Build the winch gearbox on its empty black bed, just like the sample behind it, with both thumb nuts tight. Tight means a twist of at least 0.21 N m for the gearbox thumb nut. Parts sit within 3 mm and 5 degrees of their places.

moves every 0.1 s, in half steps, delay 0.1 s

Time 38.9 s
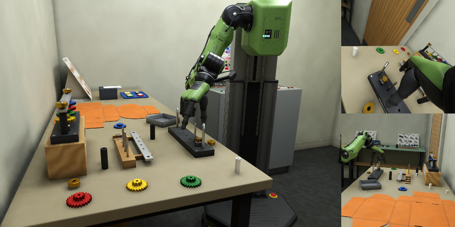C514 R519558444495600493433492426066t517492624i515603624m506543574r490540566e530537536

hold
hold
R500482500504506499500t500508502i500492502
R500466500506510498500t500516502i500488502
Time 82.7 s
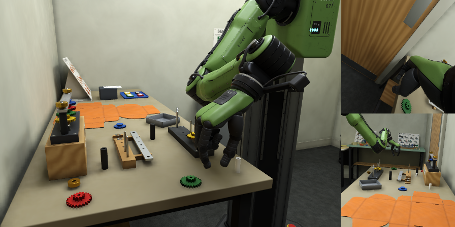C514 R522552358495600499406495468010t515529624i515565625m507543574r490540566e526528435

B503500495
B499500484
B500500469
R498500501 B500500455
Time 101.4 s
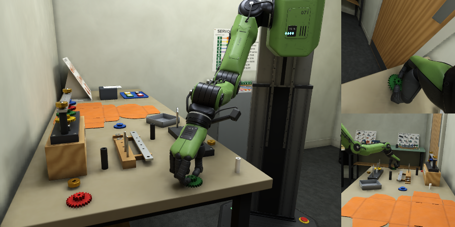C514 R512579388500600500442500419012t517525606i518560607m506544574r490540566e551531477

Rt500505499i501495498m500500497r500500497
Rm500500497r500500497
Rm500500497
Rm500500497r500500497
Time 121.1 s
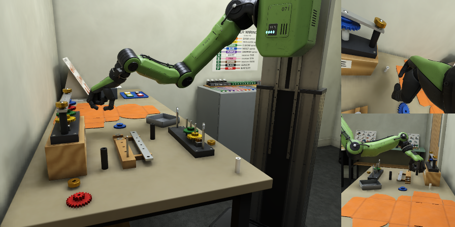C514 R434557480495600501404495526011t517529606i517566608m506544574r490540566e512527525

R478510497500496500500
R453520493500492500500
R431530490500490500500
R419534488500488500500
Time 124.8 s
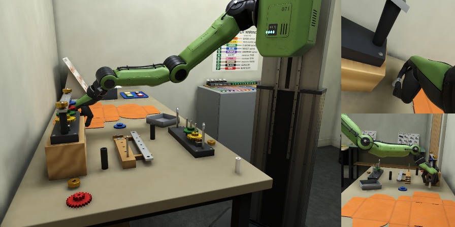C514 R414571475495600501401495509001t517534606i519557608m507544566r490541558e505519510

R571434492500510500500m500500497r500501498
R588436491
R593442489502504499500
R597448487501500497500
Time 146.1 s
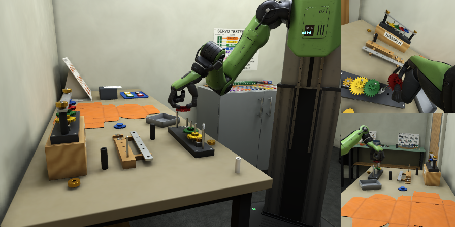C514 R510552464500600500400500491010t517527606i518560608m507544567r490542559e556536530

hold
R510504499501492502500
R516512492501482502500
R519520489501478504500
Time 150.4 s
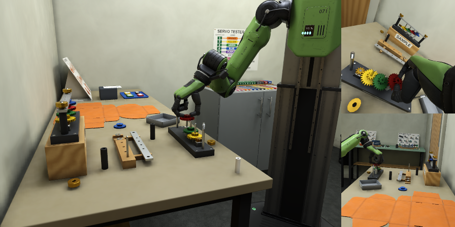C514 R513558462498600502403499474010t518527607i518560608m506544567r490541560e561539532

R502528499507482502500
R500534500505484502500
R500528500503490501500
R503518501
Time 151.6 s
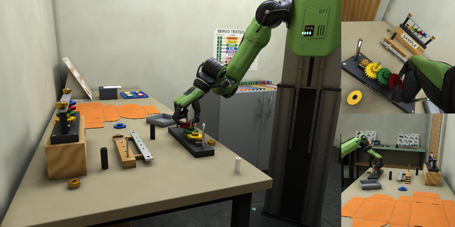C514 R513565462497600505407499464011t517526607i518561608m506544567r490541560e563540535

Rt500495500i500504500
Rt500497500i499508500m500500504r500499503
Rt500501500m500500506r500499504
Rm500500506r500499504
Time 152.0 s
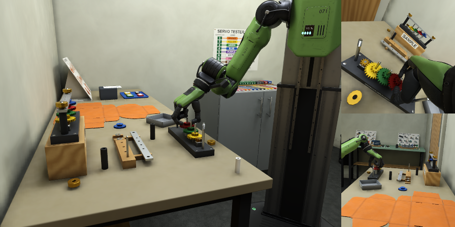C514 R513565462497600505407499464019t517521607i518566608m506544567r490541561e563540535

Rm500500504r500500503
Rr500500502
hold
Rr500500501
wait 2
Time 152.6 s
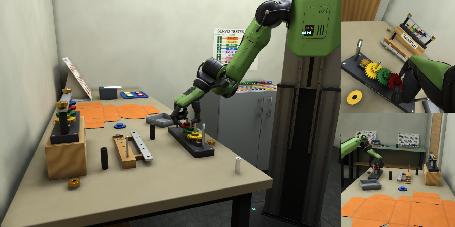C514 R513565462497600505407499464019t517523606i517570608m506544574r490540566e563540535

R500476500500504500500
R497450497500508500500
R483436481500508500500
R467438461500506500500
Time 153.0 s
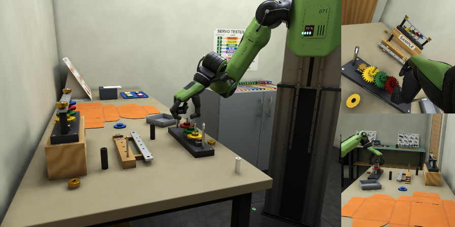C514 R513558461497600505406499467019t517523606i517570608m506544574r490540566e561539533

R450456441498500501500
R437474429496492501500
R431490424497488503500
R431496424495488504500
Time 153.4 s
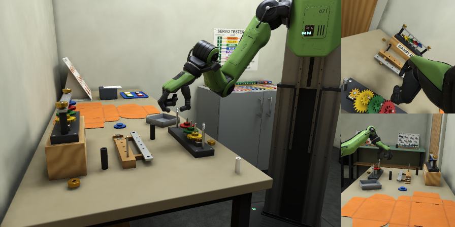C514 R502550448496600504406498466019t517523606i517570608m506544574r490540566e555536518

R431502424493490505500
R431504424493490505500
R431508424493488505500
R431510423493488505500
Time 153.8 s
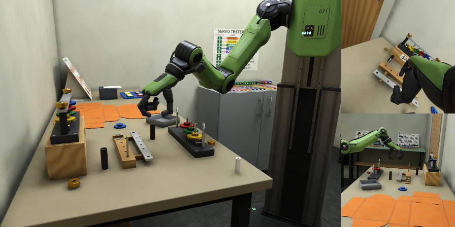C514 R487551432494600500409495458019t517523606i517570608m506544574r490540566e551530503

R434512426495488504500
R437512429495490504500
R445512441497490503500
R459510455497492503500
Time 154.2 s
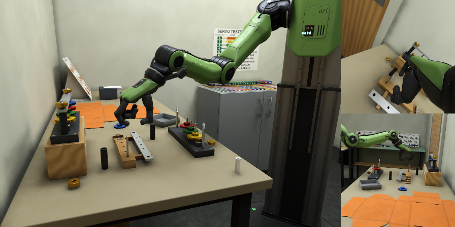C514 R473553417493600497413492451019t517523606i517570608m506544574r490540566e546518488

R477506476
hold
hold
R501500502500500500500
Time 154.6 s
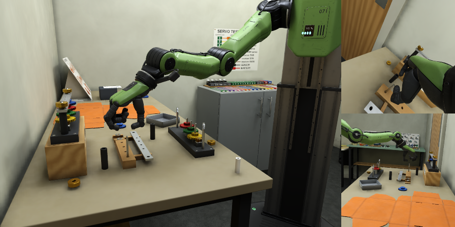C514 R469554412492600495414491449019t517523606i517570608m506544574r490540566e544510481

hold
R500502500t500504500i501495500
R503510501t500505500
R503516501i500495500
R502524499500498500500i500495500
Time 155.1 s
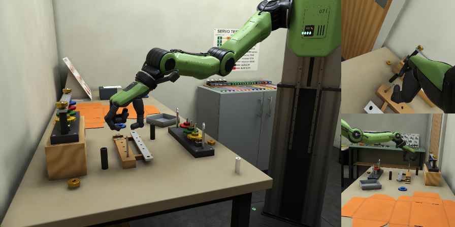C514 R469555412492600495414491449014t517526607i518567608m506544574r490540566e544510481

R499526498t500502500
R500528500t500502500
R500524500500498500500t500503500
R500520500t500500499i500498499
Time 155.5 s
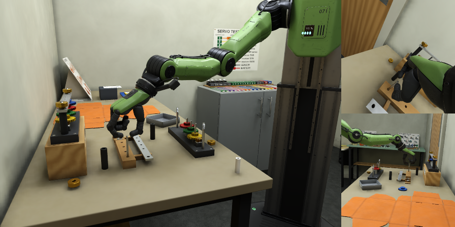C514 R469560412493600495415491448008t517529607i518562608m506544574r490540566e544510481

R500514500t501502498i501496498m500500499r500500498
R502508499t501500500i500499500m500500501r499500500
Rt500502499i500498499m500500499r500500499
Rt500501501i500502501m500500501r500500501
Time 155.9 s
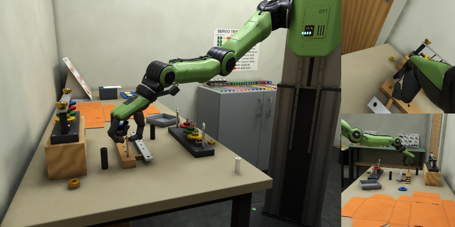C514 R469563412493600495415491448005t518531605i518560607m506544573r490540565e545510480

hold
Rt499503501i500497501
Rt499505500i500495500
Rt500505500i500495500
Ri501495500
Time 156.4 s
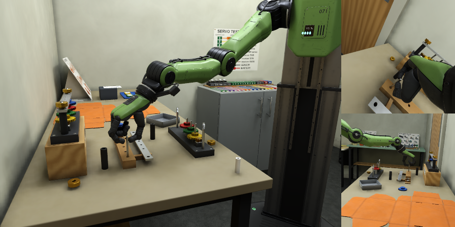C514 R469563412493600495415491448001t517535606i518558608m507544574r490540566e545510480

Ri501495500
Rt500498499i500499499
Rt500501497i500498497m500500498r500500498
Rt501503497i501497497m500500497r500500497
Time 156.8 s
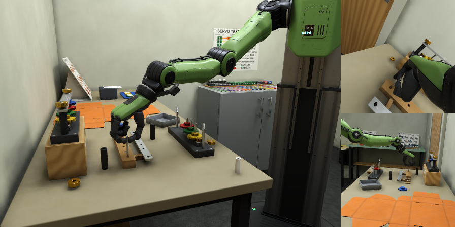C514 R469563412493600495415491448000t517536607i519554609m507544574r490540566e545510480

Rm500500497r500500497
Rt501504499i501496499m500500497r500500497
Rm500500497r500500497
R500500500m500500497r500500497
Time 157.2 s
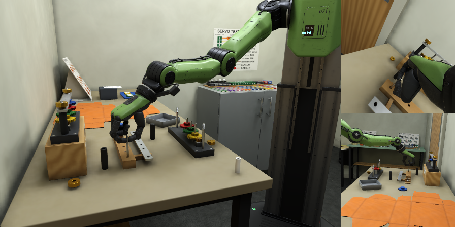C514 R469564412493600495415491448000t518537605i520554607m507544571r490540562e545510480

Rt500505498i500496498m500500497r500501497
R500494500m500500497r500501497
R500472500500502500500m500500497r500501497
R501448504500504500500
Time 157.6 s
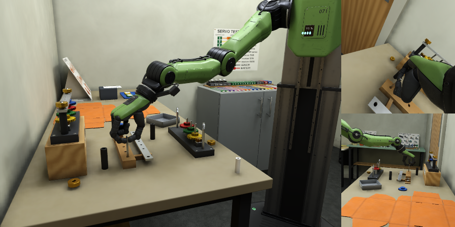C514 R469563412493600495415491448000t517537605i519553608m507544567r490541558e545510480

R513434519500508500500m500500497r500501499
R528434539500510500500
R544444559500514500500
R556458576500516500500m500501499r500501499
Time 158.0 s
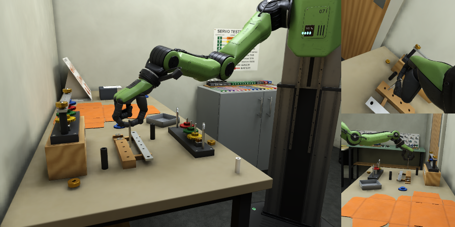C514 R472551416492600495413491452000t517537605i519553608m507544563r490542556e545515486

R562472586502518499500
R565480590501518497500
R565486590501520497500
R567492589501520497500
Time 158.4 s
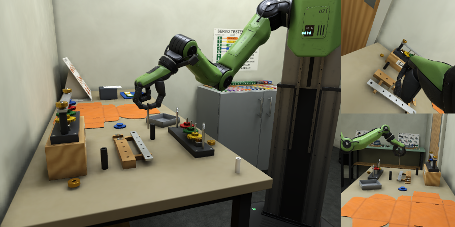C514 R484544433491600496408490463000t517537605i519553608m507545562r490543556e548527502

R567496589501520497500
R565500590501522497500
R565506590501522497500
R564512586501520497500
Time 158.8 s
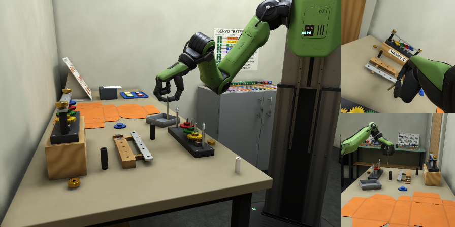C514 R498542452491600497403491477000t517537605i519553608m507545562r490543555e551533520

R554518575502516499500
R541524556502510499500
R524522532
R510512511501502497500
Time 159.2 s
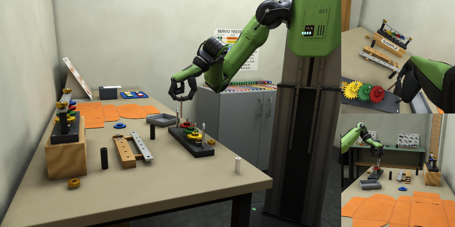C514 R510546468491600498401491488000t517537605i519553608m507545562r490543555e554534536

hold
hold
R500518500500496500500
R501536502498492501500
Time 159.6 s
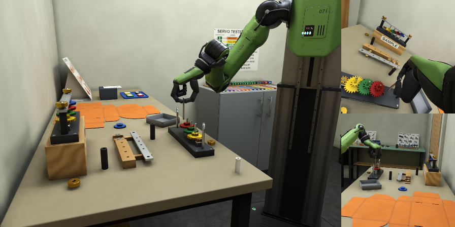C514 R511547469492600499401492489000t517537605i519553608m507545562r490543555e554534538

R501548502498488501500
R500548500496486501500
R502544499498488501500
R503534501498492501500
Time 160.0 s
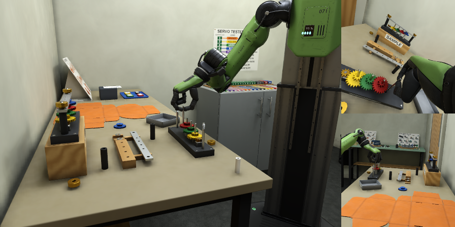C514 R511556469491600497402491482000t517537605i519553608m507545562r490543555e558535543

R500518500
R500506500500498500500
hold
hold
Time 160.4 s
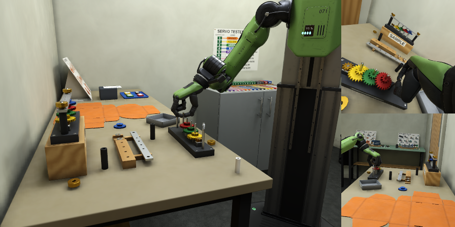C514 R511561469491600496403490478000t517537605i519553608m507545562r490543555e559535546

R500512500500496500500
R500522500500494500500
R500518500
hold
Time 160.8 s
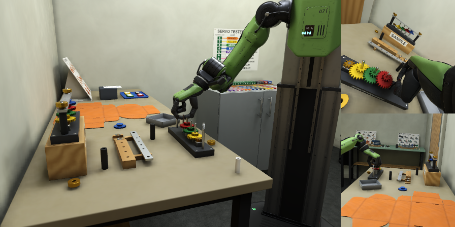C514 R511563469491600496403491476000t517537605i519553608m507545562r490543555e560535547

hold
hold
Rt501502499i501498499
Rt500500499i500499500
Rt500498500i500502500
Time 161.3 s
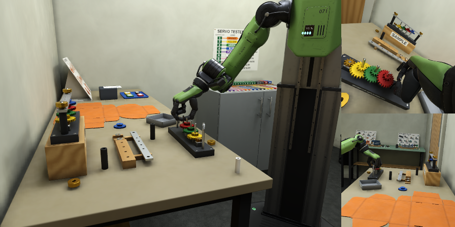C514 R511564469491600496404491475000t517537605i519554608m507545562r490543555e561536547

Rt500497500i499503500
Rt500496501i499504500
Rt500496500i499505500m500500501
Rt500499500i499505500m500499505r500498505
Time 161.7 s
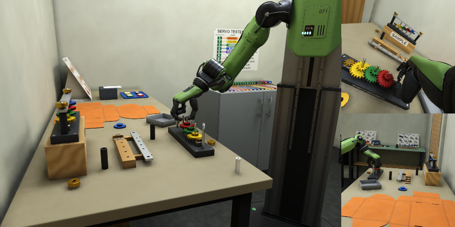C514 R511564469491600496404491475003t517533606i518557608m507545562r490543555e561536547

Rm500498507r500497506
Rt500501501m500498507r500498508
Rm500500506
Rm500501505r500500504
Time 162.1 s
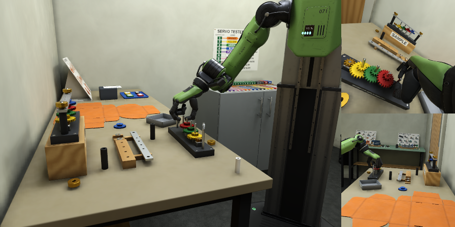C514 R511564469491600496404491475005t517532606i518562608m507542570r490540563e561536547

Rm500500502
Rm499500502
R502486499500502500500t500496500i499503500
R502462499500508500500
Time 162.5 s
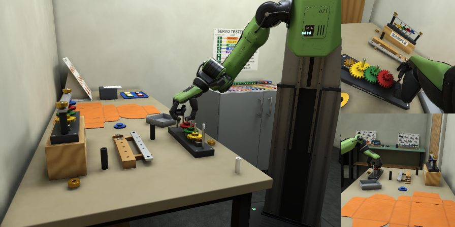C514 R511564469491600496404491475005t517532607i518562608m506543574r490540566e561536547

R507442485
R518438460500494500500i500501500
R526450442500480500500
R530466434502472499500
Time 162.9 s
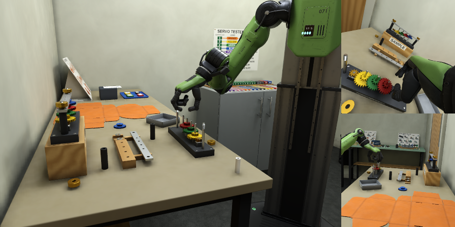C514 R513552464491600496404490475010t517529607i518565608m506543574r490540566e559536540

R533480431502468499500
R534488429502466499500
R534494427500468500500
R535498424499468498500
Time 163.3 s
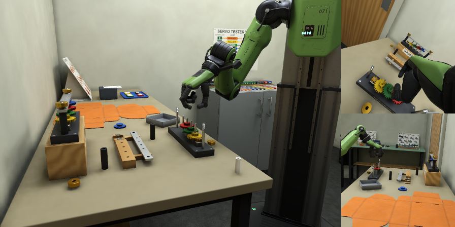C514 R520548450493600495412492453010t517529607i518565608m506543574r490540566e563541526

R537502424501468497500
R536504422502468499500
R537508419502466499500
R539512418502466499500
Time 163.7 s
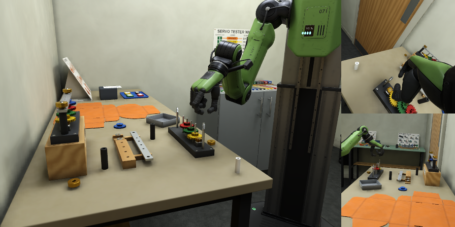C514 R527549433495600495426493433010t517529607i518565608m506543574r490540566e571543511

R541516416500468500500
R543520411499468498500
R543528411502470499500
R542538413502472499500
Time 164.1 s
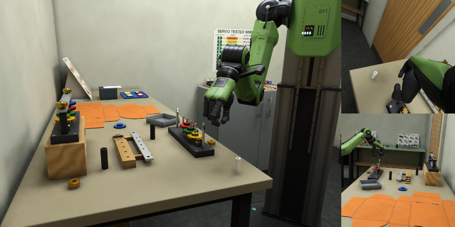C514 R536553415497600495443495418010t517529607i518565608m506543574r490540566e579542496

R536546428500476500500
R526550453498486501500
R515540476498494501500
R506520492
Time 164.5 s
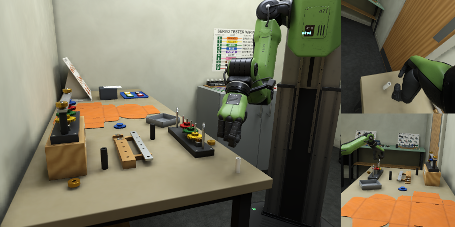C514 R542562402498600496456495410010t517529607i518565608m506543574r490540566e585540487

R501504497500500500500
hold
hold
R506518498500498500500
R511536496
